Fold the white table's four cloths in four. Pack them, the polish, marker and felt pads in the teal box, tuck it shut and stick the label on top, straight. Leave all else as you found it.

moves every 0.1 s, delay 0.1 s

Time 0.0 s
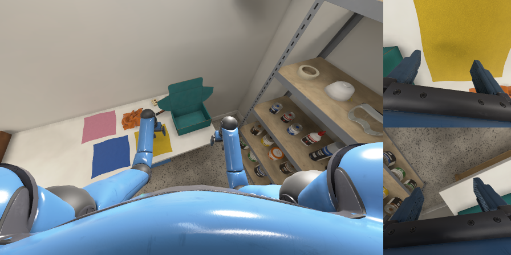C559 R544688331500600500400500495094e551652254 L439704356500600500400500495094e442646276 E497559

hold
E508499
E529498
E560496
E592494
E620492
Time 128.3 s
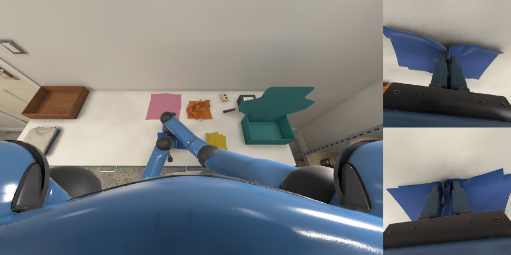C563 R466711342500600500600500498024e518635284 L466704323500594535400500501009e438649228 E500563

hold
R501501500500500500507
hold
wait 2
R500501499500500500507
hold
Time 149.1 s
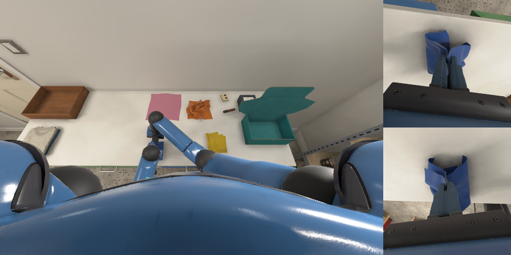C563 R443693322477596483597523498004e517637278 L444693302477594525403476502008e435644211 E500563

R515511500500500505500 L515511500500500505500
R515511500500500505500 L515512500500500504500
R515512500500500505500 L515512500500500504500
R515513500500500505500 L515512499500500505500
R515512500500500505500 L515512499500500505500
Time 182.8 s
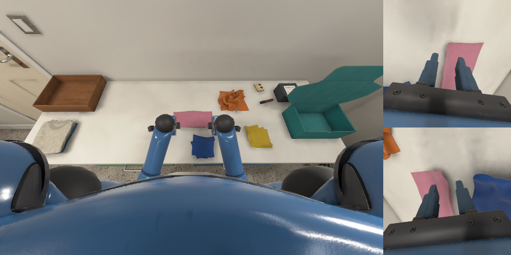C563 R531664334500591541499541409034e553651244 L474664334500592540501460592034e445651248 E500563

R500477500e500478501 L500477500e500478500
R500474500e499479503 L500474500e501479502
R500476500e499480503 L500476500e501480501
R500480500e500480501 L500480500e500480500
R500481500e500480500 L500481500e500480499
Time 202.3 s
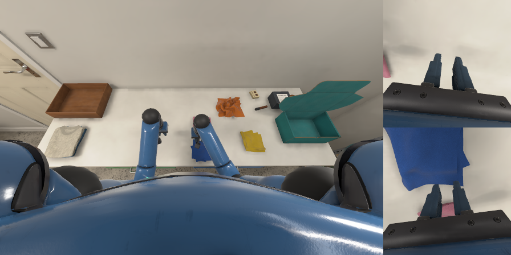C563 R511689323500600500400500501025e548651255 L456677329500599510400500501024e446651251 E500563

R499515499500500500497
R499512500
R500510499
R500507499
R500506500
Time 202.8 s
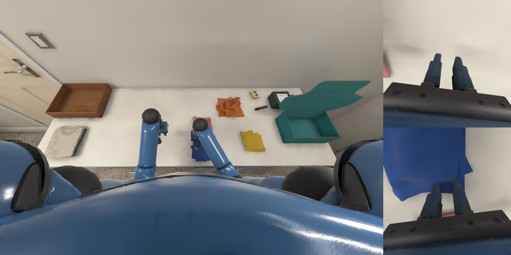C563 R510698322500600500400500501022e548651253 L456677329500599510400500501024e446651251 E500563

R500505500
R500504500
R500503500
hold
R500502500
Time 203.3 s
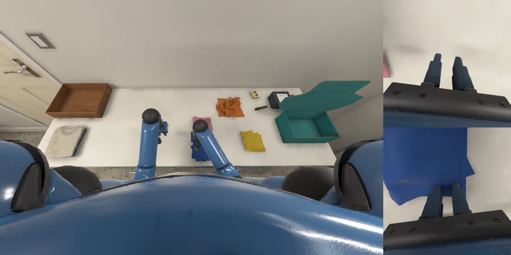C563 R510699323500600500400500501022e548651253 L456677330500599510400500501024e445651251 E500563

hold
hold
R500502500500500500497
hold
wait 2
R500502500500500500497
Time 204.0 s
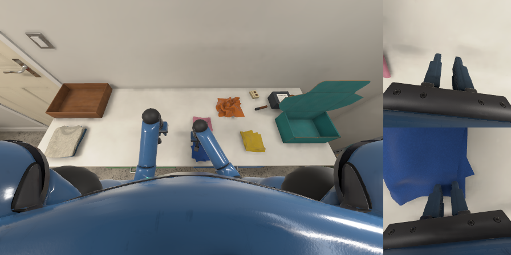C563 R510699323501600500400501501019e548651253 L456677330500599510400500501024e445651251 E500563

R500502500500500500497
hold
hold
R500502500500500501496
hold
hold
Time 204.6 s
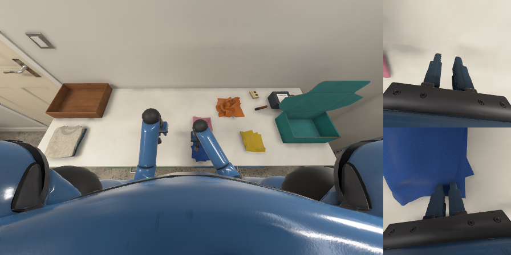C563 R510699323500600500400500501013e548651253 L456677330500599510400500501024e445651251 E500563

hold
R500502499500500500497
hold
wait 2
R500502500499500500497
hold
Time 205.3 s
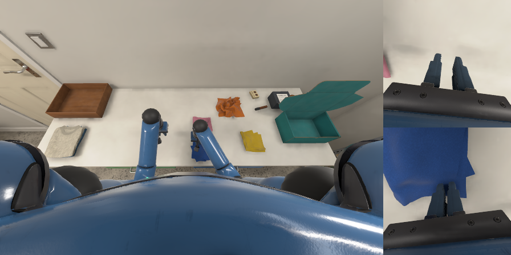C563 R510699323501600500400501501009e548651253 L456677330500599510400500501024e445651251 E500563

R500502500500500500506
hold
R499502500500500500504
hold
hold
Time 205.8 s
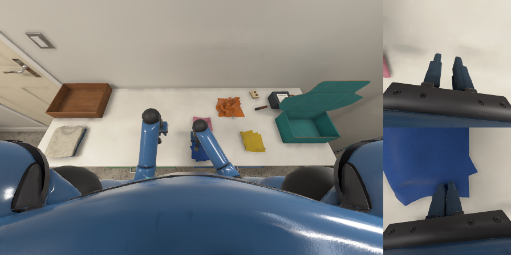C563 R510699323501600500400501501007e548651254 L456677330500599510400500501024e446651251 E500563

hold
hold
hold
R500502499500500501495
hold
hold
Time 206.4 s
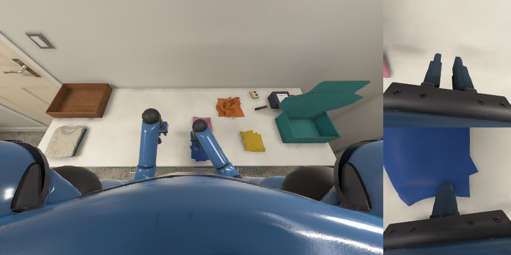C563 R510699323501600500400501501000e548651253 L456677330500599510400500501024e446651251 E500563

hold
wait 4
R501495498
R502489497
R502486497
R503486496
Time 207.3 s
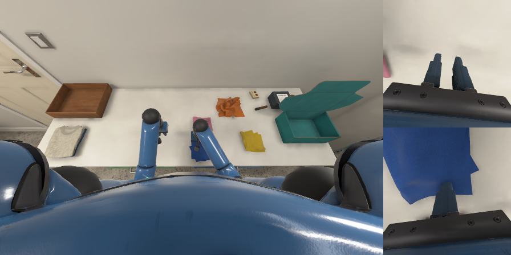C563 R511697322500600500400500501000e549651253 L456677329500599510400500501024e446651251 E500563

R503488495501502501500
R503489495502504503500
R504490494503505504500
R506490493503505503500
R507491492502504503500
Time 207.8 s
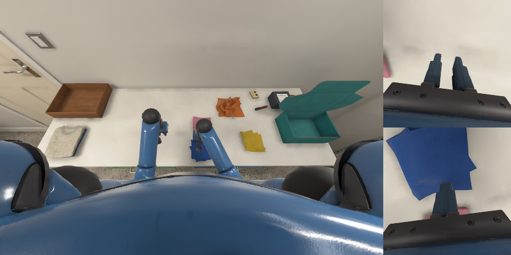C563 R512691319496600503400496506000e551651249 L456677329500599510400500501024e446651251 E500563

R507492491502504504500
R508493491503505504500
R508494491503505503500
R505497494
hold
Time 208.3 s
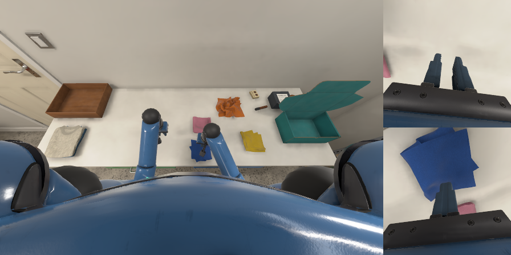C563 R516686314490599509402489514000e555651240 L456677329500599510400500501024e445651251 E500563

R500500500
hold
L500499500
R500496500e500496500 L500495500e500495501
R500488500e500488500 L500488500e500488501
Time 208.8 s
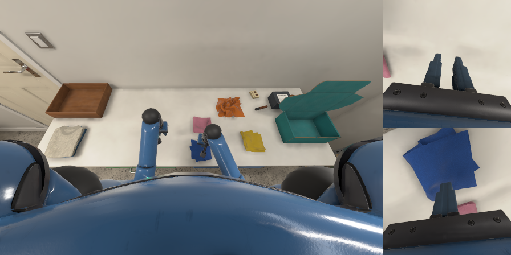C563 R517686314490599509402489514000e555651239 L456677329500599510400500501024e446651251 E500563

R500481500e500482500 L500481500e500482501
R500476500e499480501 L500476500e500480502
R500474500e499480502 L500475500e500480502
R500478500e500480501 L500478499e500480501
R500480500e500480500 L500480499e500480500
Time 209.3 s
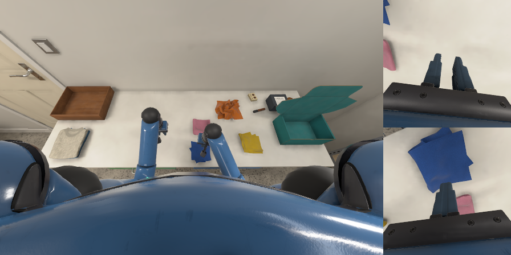C563 R517684314490599509402489514000e555651240 L456675330500599510400500501024e446651252 E500563

R500481499e500480499 L500481500e500480500
R500480499e500480499 L500480500e500480500
R500480500e500480500 L500480500e500480500
R500482500e500480500 L500482500e500480500
R500488500e501481498 L500488500e500481497
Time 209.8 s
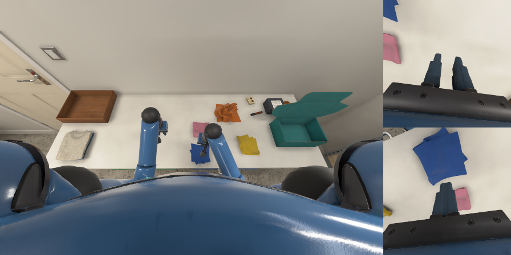C563 R517684314490599509402489514000e555651240 L456675330500599510400500501024e446651252 E500563

hold
hold
hold
hold
L500499500
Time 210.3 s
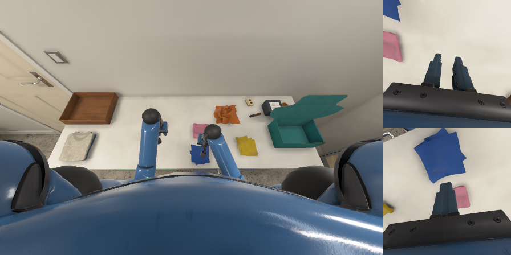C563 R517686314490599509402489514000e555651240 L456677330500599510400500501024e445651251 E500563

R500500501500497500510 L501500498
R500503502500486499508 L505505493
R499507503500475498512 L508511488500500500503
R499508504500471498500 L509513486
R499509504501470497512 L510513486501500500504
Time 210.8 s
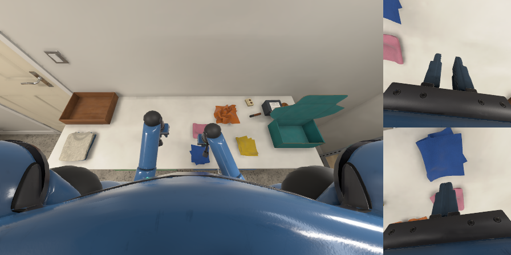C563 R517688315490599507401491494006e555651241 L458679327500599510400500501024e445651248 E500563

R499509505501470497500 L510513486
R499508505500470497506 L510513486501500500500
R499508504500470498500 L510513486
R499508504501470498506 L509513486501500500503
R500508505501470497500 L509513486
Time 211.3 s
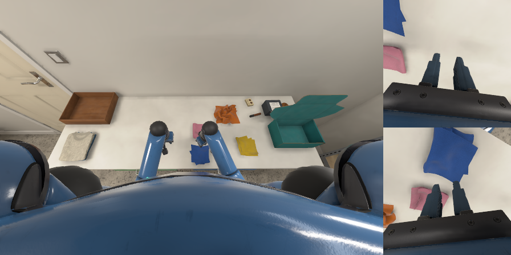C563 R516693317493600502420495441024e553651245 L463687319500599512400500501028e443651238 E500563

R500508505500469497506 L510512486
R499509505500470497500 L510512486
R499509505501470497506 L509513486501500500503
R500508505501470498500 L509513486
R500507504500473498500 L509511487
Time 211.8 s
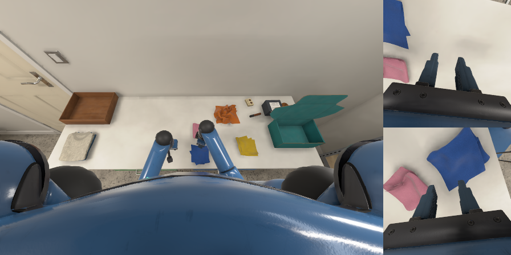C563 R516698320498600500465499406042e551651249 L468694311499599513400499501034e438650231 E500563

R500504503500484499500 L506506493
hold
L500500500
hold
R499500500500497500500 L502501499
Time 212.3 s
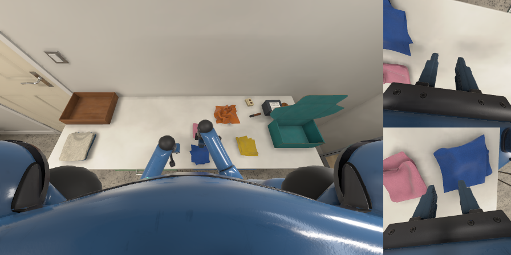C563 R516700322499600500490499400042e550651250 L471697308499599513400499501034e436649229 E500563

R496504500499486500500 L509505497501500499500
R493507501498475501500 L517509495
R491508502497470501500 L520510493500500498500
R491509502497469501500 L520510494
R491509502497469502500 L520510493
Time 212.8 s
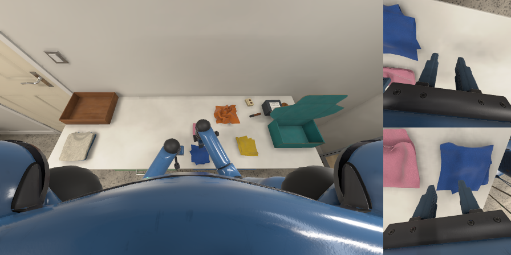C563 R513703322499600496528496404042e549651253 L478701305501599514400501500034e435649230 E500563

R492508502497469502500 L521510493500500498500
R492508503498470501500 L520510493
R492508502498470501500 L520510493
R492508502497469502500 L520509494500501498500
R492508502497469502500 L520510494
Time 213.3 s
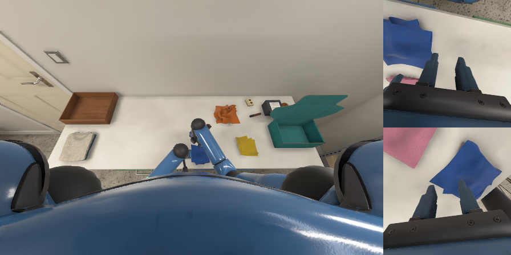C563 R508708324501599490577493437042e546650258 L489707302503599514400503501034e434650234 E500563

R492508502498470501500 L520510493500500498500
R493508502498470501500 L520510493
R493509502497469501500 L520510494499500498500
R493508502497472501500 L518509494
R496504502499484501500 L510505496500500499500
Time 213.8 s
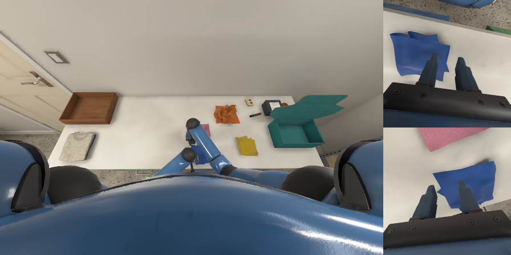C563 R504713325506599486599493490042e542649264 L500713298506599514400506501034e435650238 E500563

R499500501500495501500
hold
hold
hold
R500502499 L500501500500500500497
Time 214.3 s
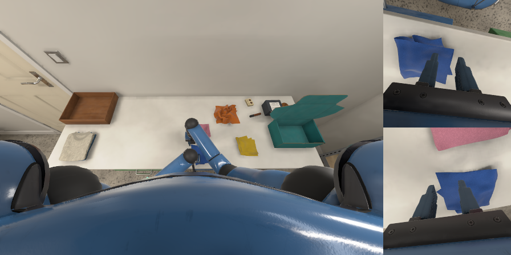C563 R503713325506599486600494500042e541648265 L502714297507599514400507501034e436650239 E500563

R499509496 L499509502
R498516493 L497517503
R498517494 L497517502
R498515496 L498514501
R499511498 L499510500
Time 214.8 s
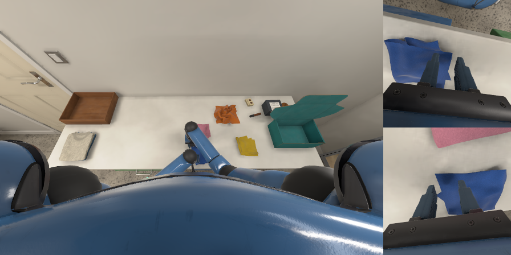C563 R503720323506599486600493499042e541648264 L501720298507599514400507501031e436651239 E500563

R500507499 L499507500
R500505500 L500506500
R500505500 L500505500
R500503500 L500503500
R500502500 L500502500
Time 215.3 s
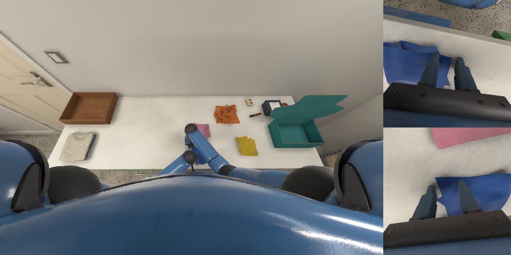C563 R502724322506599486600494499042e540648265 L500724298507599514400507501031e437651239 E500563

hold
hold
R501501500500500500496 L501501500500500500496
R502501500500500500492 L502501500500500500493
R503501500
R504501500500500499487 L503501500500500499490
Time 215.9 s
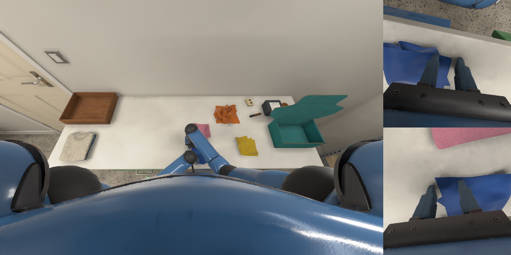C563 R503724322506599486600494500042e541648265 L501724298506599514400506501031e437651240 E500563

R504501500
R504501500500500500494 L504501500500500499496
R505501500
R504500500500501500496 L504501500500500500496
R504500500
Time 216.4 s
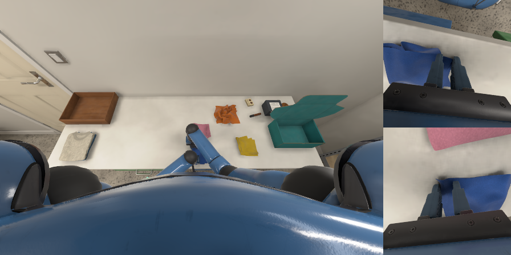C563 R504724323506599486600494500024e542649264 L502724298506599514400506501019e438651240 E500563

R503501500499500499496 L504500501500500499496
R503500500 L503500501
R502500500500500500495 L502500500500500499497
R502501500 L502500500
R503501500500500500497 L502500500500500500497
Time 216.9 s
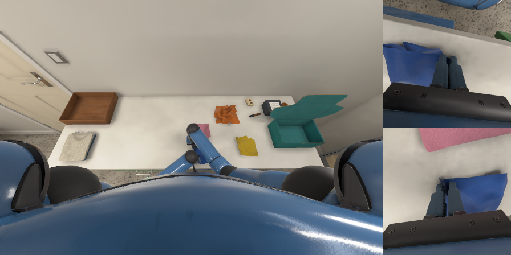C563 R506724322506599486600493499011e542649264 L503724298507599514400507501007e438651241 E500563

L502500500
R503501499500500500497 L502500500500500500507
R503501499
R503501500500500500504 L501500500
L501500500
